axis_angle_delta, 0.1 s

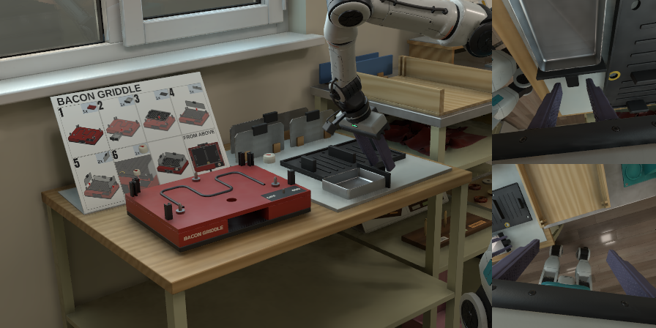R 440 9 457, 0 0 -100, 0 -100 0, 128. L 281 362 56, 21 -45 -87, 90 43 0, 46. Base. Camera -1424 1049 698, 93 -18 -33, -21 -98 -4

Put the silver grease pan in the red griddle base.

left position: 0.0 0.1 -1.7; rotation: 0.08 0.04 1.00 0.3
base: 0.0 0.0 0.0
